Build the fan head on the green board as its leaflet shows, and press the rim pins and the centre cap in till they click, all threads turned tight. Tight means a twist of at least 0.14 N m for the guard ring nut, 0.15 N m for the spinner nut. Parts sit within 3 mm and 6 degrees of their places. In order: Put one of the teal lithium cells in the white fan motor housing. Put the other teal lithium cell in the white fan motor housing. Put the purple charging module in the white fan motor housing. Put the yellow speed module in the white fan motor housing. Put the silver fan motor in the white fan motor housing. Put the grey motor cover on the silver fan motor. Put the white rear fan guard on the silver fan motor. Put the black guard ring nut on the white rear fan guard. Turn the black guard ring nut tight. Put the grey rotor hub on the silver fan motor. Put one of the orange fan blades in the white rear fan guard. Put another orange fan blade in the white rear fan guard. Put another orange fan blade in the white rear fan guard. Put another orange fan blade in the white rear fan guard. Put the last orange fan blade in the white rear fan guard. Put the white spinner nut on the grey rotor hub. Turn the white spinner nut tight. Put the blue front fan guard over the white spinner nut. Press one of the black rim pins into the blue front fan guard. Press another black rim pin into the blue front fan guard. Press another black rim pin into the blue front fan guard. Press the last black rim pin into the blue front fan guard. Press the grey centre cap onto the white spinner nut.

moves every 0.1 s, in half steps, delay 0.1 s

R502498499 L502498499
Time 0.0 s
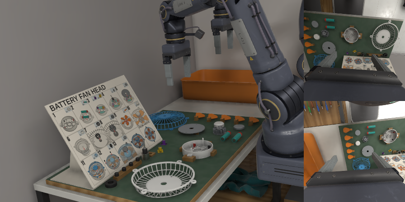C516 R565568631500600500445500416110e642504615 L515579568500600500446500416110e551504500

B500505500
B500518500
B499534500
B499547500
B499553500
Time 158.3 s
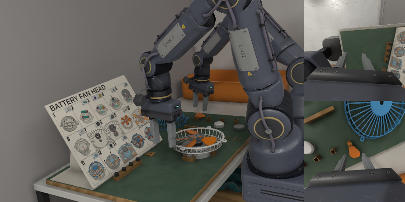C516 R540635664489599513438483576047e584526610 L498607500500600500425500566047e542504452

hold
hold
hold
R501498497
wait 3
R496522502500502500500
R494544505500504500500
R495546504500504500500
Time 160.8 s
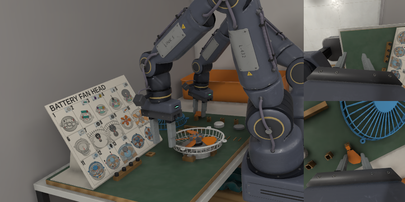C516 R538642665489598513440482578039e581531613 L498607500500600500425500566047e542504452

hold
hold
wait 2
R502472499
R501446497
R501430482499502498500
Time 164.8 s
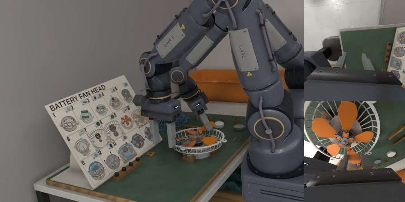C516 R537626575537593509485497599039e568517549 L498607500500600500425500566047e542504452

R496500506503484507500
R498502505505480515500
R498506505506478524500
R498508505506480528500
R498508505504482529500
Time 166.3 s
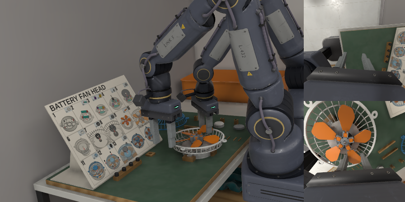C516 R535629578498598519460482590039e580509550 L498607500500600500425500566047e542504452

R494510507501476502500
R492510508500474500500
R492510508500474500500
R490506507500472500500
R494502505500480500500
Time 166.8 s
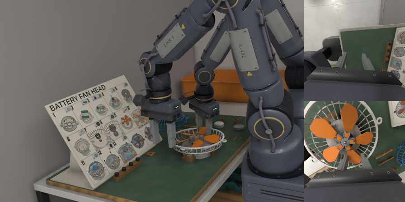C516 R533632580494598518441482578039e578509555 L498607500500600500425500566047e542504452

hold
hold
hold
R502500499500498500510
R502500499500498500508
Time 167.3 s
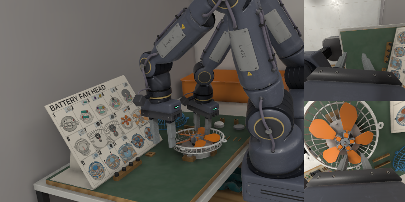C516 R532632581493598518436482575039e578509556 L498607500500600500425500566047e542504452

hold
hold
hold
hold
hold
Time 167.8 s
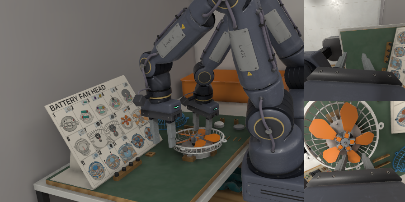C516 R532632580493598518435482574047e578509556 L498607500500600500425500566047e542504452

hold
R503468501
R505440506500492500507
R515440524499458494500
R523458547500424485500
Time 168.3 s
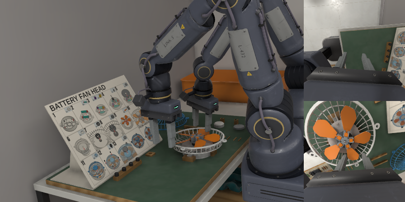C516 R532624581492598517431482570047e586505560 L498607500500600500425500566047e542504452

R530486561500402480500
R532506567501392482500
R531516565502392484500
R530516563500390485500
R531516565500388485500
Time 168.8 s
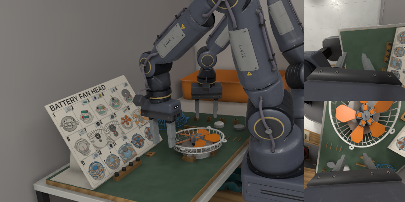C516 R540623598495599512401496487054e594506582 L498607500500600500425500566047e542504452

R534516566498388486500
R533518564499388487500
R530518563497390488500
R530516563496390491500
R532516567496388491500
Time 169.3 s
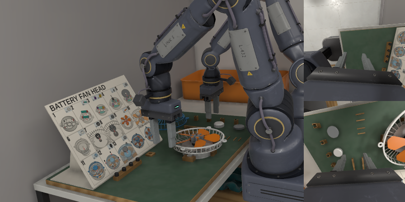C516 R548628615498600505459504409054e600511599 L498607500500600500425500566047e542504452

R533516564495390494500
R529518559496396495500
R521526543497422497500
R513530525497454499500
R507520510500478500500
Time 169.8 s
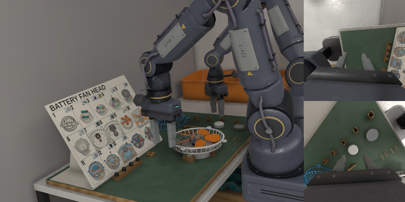C516 R555634629500600500542500409054e604518610 L498607500500600500425500566047e542504452

hold
R501498497
R502498499500500500500
hold
hold
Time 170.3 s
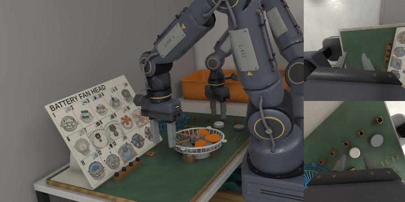C516 R555635630500600500547500412054e604518611 L498607500500600500425500566047e542504452

hold
hold
R501498497
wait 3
R499524498
R499546498
R499546498
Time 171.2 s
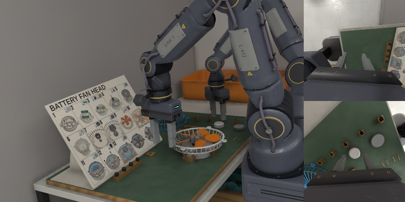C516 R555640630500600500547500412054e601521613 L498607500500600500425500566047e542504452

R502532499
R502516499
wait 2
R502498499500500500497
R502498499500500500497
hold
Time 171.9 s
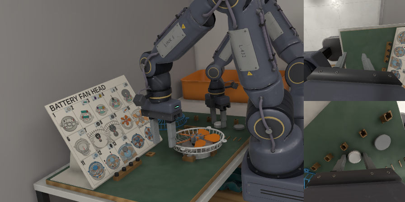C516 R555645630500600500547500412054e598523614 L498607500500600500425500566047e542504452

R499498498500500500497
R501500497500500500497
hold
R502498499500500500497
hold
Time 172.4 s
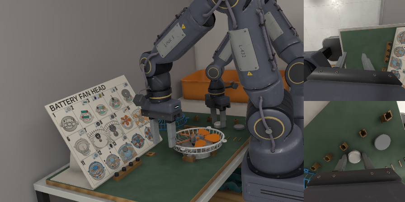C516 R555645630500600500547500412045e598523614 L498607500500600500425500566047e542504452

R500498500500500500497
hold
R502500499501500502497
hold
R502500499500500500497
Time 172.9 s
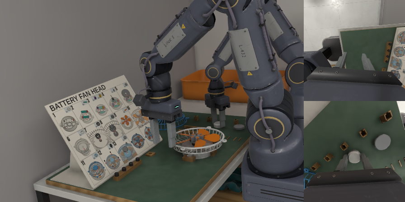C516 R555645630500600500547500412041e599523614 L498607500500600500425500566047e542504452

R502500499499500498497
R502500499500500500497
R502500499500500500497
R502500499500500500497
R501494497500500500497
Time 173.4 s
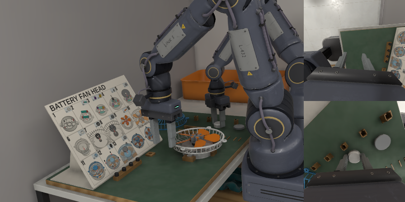C516 R555645630500600500547500412041e598523614 L498607500500600500425500566047e542504452

R500472496501496502497
R495446489501486502497
R486434464500456500497
R473438440500424500497
R466456423500404500500
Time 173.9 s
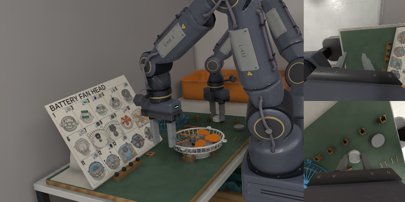C516 R552634625500600500565500424041e604517609 L498607500500600500425500566047e542504452

R464470420500396500500
R466480419499394498500
R463480416500392500500
R463482416500394500500
R463480416500392500500
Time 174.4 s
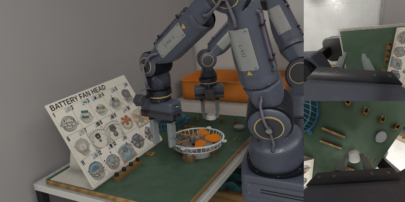C516 R542627604500600500600500509041e601517608 L498607500500600500425500566047e542504452

R463480416498392501500
R463480418498392501500
R463480418500392500500
R463480418500394500500
R464484420500396500500
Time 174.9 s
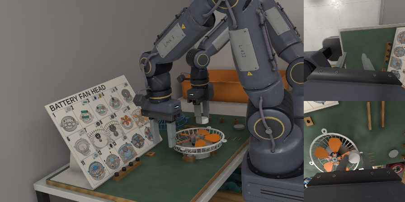C516 R532622582500600501547499589041e591521608 L498607500500600500425500566047e542504452

R469492426498404501500
R479512448498434501500
R490526472500464500500
R498522490500486500500
R501508497500496500497
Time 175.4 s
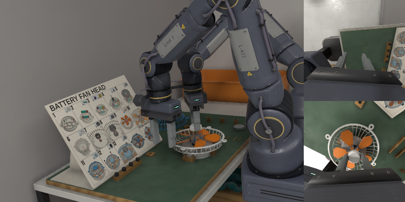C516 R526624568500600500486500599041e580527608 L498607500500600500425500566047e542504452

R503500501498500501497
R502498499499500503497
R502498499501500502497
R502498499500500500497
R503500501500500500497
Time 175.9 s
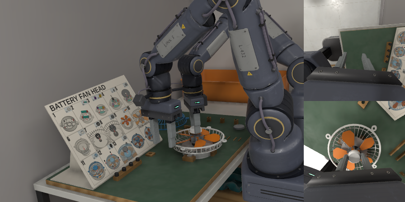C516 R526624568500600500485500599041e581527608 L498607500500600500425500566047e542504452

R503500501500500500497
R502498499500500500497
R502498499500500500497
R502500499500500500497
R503502501500500500497
R503506501500500500497
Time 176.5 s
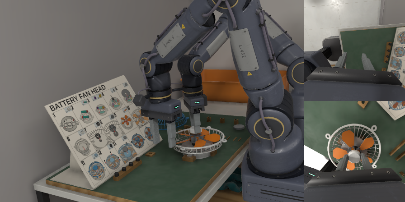C516 R526625568500600500485500599041e580527608 L498607500500600500425500566047e542504452

R502508499500500500497
R502510499500500500497
R502510499500500500497
Re496508506
hold
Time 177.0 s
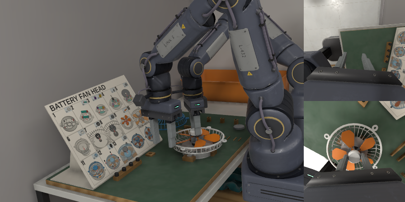C516 R526627568500600500485500599041e579528609 L498607500500600500425500566047e542504452

hold
R502498499501500502497
R500498500501526502497
R500500500500574500497
R502500499500608500497
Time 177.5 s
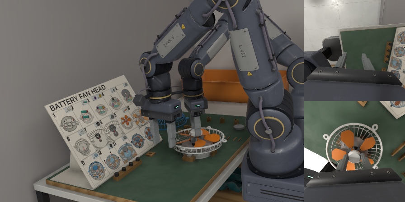C516 R526627568500600500499500600041e579527607 L498607500500600500425500566047e542504452

R502500499500620500497
R502500499500620500497
R502500499502620499497
R502500499502620499497
R502500499500620500500
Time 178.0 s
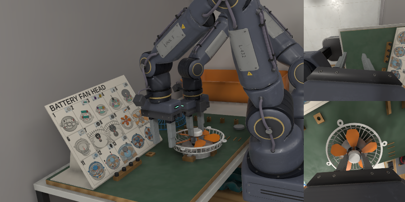C516 R526627568501600500588499548041e579520599 L498607500500600500425500566047e542504452

R502500499500618500500
R502500499500618500497
R500500500502620499497
R500500500502618499497
R500500500500618500500
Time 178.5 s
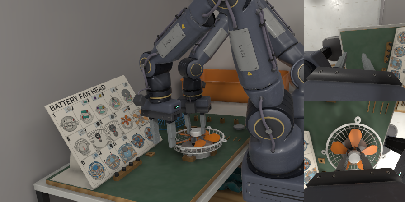C516 R526627568501600500582499443041e579515589 L498607500500600500425500566047e542504452

R500500500501618502500
R500500500501620502500
R500500500500618500497
R500500500500618500500
R500500500501620502500
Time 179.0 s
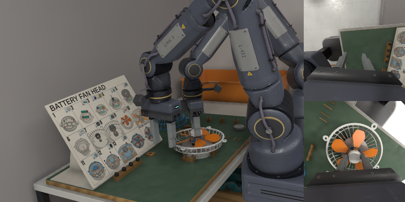C516 R526627568501600499487499401041e578512579 L498607500500600500425500566047e542504452

R500500500501620502497
R500500500500618500500
R500500500500618500500
R500500500500622500500
R501500502501620502497
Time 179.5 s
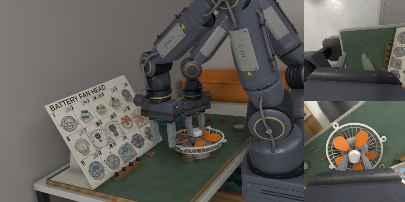C516 R526628568500600499406500466041e577510567 L498607500500600500425500566047e542504452

R501500502503620501497
R502500499502620499500
R502500499500618500500
R503500501500618500500
R503500501500620500500e494508452
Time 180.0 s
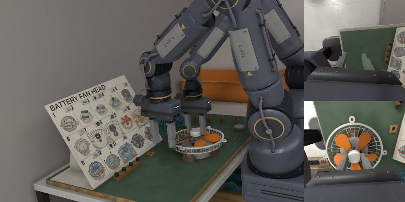C516 R526628568500600500427500568041e576511553 L498607500500600500425500566047e542504452

R503500501500622500500
R503500501500622500497
R503500501500592500497
R502500499502546499500e496510467
hold
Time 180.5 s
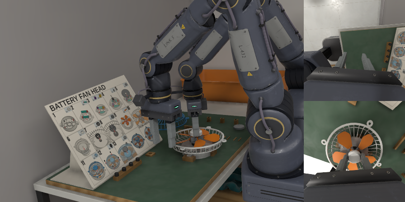C516 R526628568500600500514500599041e574514541 L498607500500600500425500566047e542504452

hold
hold
hold
hold
R503500501500498500510
R503500501500500500509
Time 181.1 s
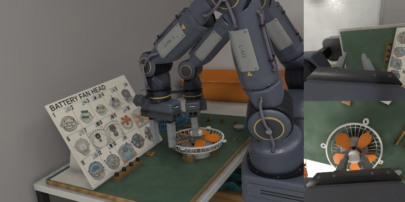C516 R526628568500600500516500599041e574514541 L498607500500600500425500566047e542505452

R503500501501500502500
hold
hold
hold
R502498499500474500500
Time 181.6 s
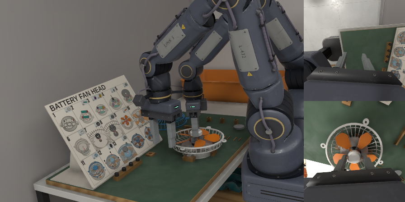C516 R526628568500600501516499599050e574514541 L498608500500600500425500566047e542505452

R502498499500428500500
R503498501500394500500
R503500503500380500500
R503500501499380498500
R502498499500378500500
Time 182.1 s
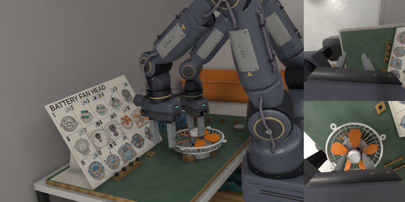C516 R526628568500600500433500574050e576511553 L498607500500600500425500566047e542505452

R502498499498382501500
R503498501500382500500
R501498502500378500500
R502498499500380500500
R502500499500384500500
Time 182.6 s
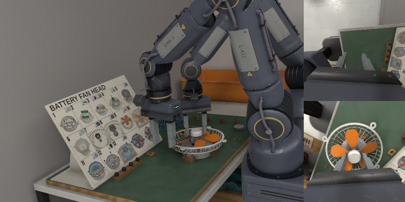C516 R525628568499600500404499473050e578510567 L498607500500600500425500566047e542505452

R504500500499382498500
R503498501499378498500
R502498499498382501500
R502500499498380501500
R504500500500380500500
